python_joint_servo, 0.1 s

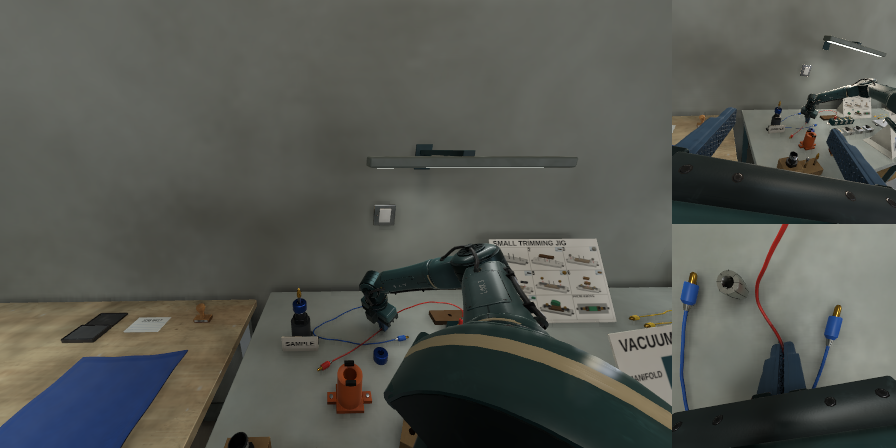R joints 80 82 -113 77 -106 62 108, 349 -648 23, -7 -34 -94, -98 21 0, 3. L joints 25 25 7 131 -83 76 -21, 383 111 400, 28 -96 -7, -96 -28 -3, 110. Torso joints 470. Base. Head -51 18. Camera 88 -72 592, 60 -74 -32, -78 -63 0
right.servo_j([1.395, 1.424, -1.967, 1.350, -1.858, 1.081, 1.887])
right.gripper.move(0.003)
left.servo_j([0.444, 0.441, 0.118, 2.295, -1.456, 1.325, -0.372])
left.gripper.move(0.110)
torso.move(0.470)
base.move(0.000, 0.000, 0.000)
head.move(-0.888, 0.321)

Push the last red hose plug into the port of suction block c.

right.servo_j([1.384, 1.426, -1.953, 1.298, -1.810, 1.127, 1.989])
right.gripper.move(0.000)
